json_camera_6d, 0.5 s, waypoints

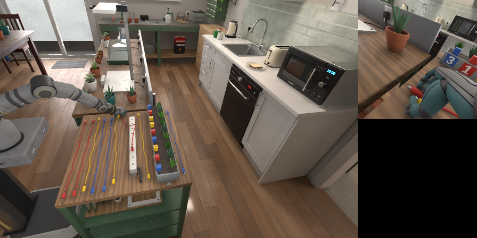R -418 -27 1260, -22 47 85, 91 -22 36, 12, tips 15 22 90, 14 57 92, 5 37 62. Base. Camera 1595, 6 -78 -63
{"arm": {"position": [-0.418, -0.027, 1.260], "rotation": [-0.356, -0.856, 0.376, 0.907, -0.220, 0.359], "gripper": 0.012, "thumb": [0.015, 0.022, 0.090], "index": [0.014, 0.057, 0.092], "middle": [0.005, 0.037, 0.062]}, "base": [0.000, 0.000, 0.000]}

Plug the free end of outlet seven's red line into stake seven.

{"arm": {"position": [-0.416, -0.022, 1.254], "rotation": [-0.355, -0.856, 0.374, 0.907, -0.220, 0.359], "gripper": 0.013, "thumb": [0.015, 0.022, 0.090], "index": [0.014, 0.057, 0.091], "middle": [0.005, 0.037, 0.063]}, "base": [0.000, 0.000, 0.000]}
